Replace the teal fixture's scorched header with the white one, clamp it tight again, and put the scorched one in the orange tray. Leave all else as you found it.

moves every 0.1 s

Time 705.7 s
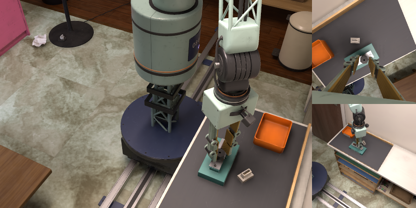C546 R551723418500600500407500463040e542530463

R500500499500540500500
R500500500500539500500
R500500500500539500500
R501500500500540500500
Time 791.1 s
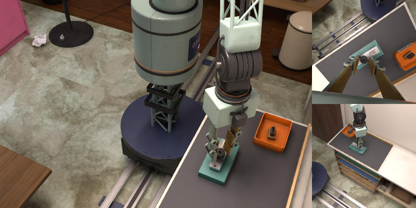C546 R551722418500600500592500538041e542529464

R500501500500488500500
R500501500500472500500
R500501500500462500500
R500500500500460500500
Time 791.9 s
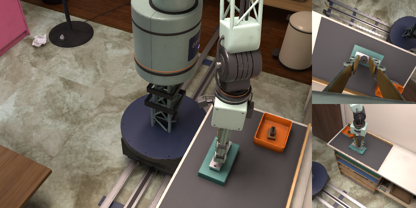C546 R551722418500600500514500599040e542529464

R500500500500460500500
R500500500500461500500
R500500500500461500500
R500500500500460500500
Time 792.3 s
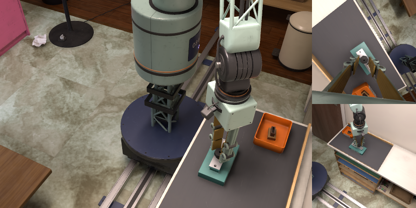C546 R551722418500600500456500590040e542529464

R500501500500460500500
R500501500500460500500
R500500500500461500500
R500500500500461500500
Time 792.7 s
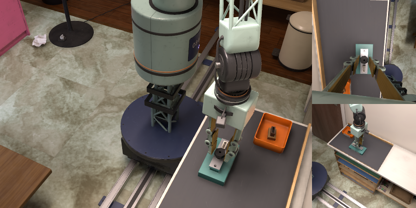C546 R551723418500600500413500549040e542530464

R500500500500460500500
R500500500500460500500
R500500500500460500500
R500500500500461500500
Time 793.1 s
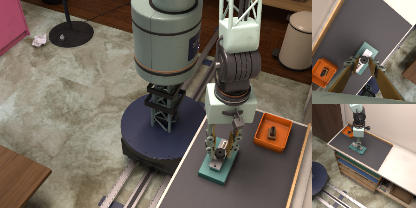C546 R551723418501600500400501490040e542530463

R500500500500461500500
R500500500500460500500
R500500500500460500500
R500501500500460500500
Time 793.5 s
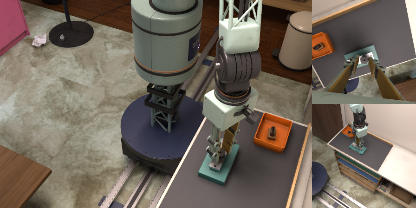C546 R551723418501600501424501435040e542530463

R500500500499460500500
R500500500499461500500
R500500500500461500500
R500500500500460501500
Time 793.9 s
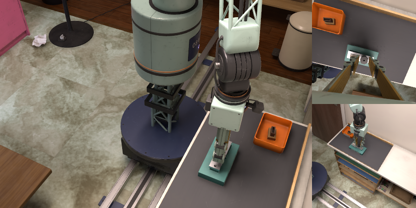C546 R551723418500600500474500403041e542530463

R500500500500460501500
R500500500500461500500
R500501500500461500500
R500501500500460500500
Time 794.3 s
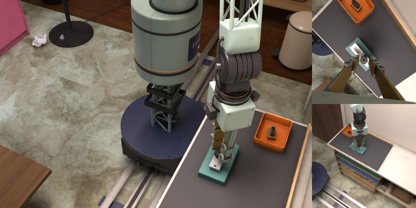C546 R551723418500600500526500403040e542530463

R500500500500460500500
R499500500500461500500
R500500500500461500500
R500500500500460500500
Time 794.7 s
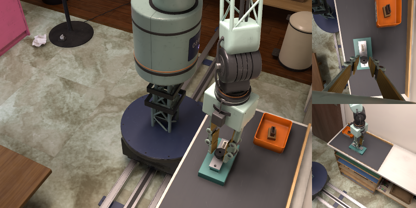C546 R551723418500600500576500435041e542530463

R500500500500466500500
R500500500500482500500
hold
hold
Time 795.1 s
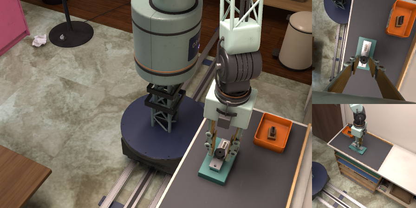C546 R551723418500600500593500463041e542530463

R500500500500501500460
hold
hold
hold
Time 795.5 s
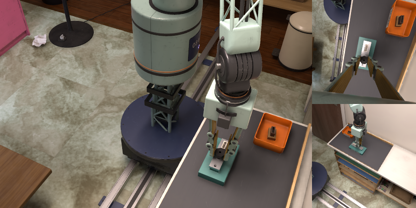C546 R551723418500600500592500462031e542530463

hold
hold
hold
hold
R500500500500517499500
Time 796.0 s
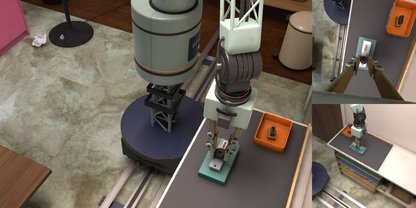C546 R551723418500600500591500459030e542530463

R500500500500535499500
R500500500500541500500
R501500500500541500500
R501500500500541499500
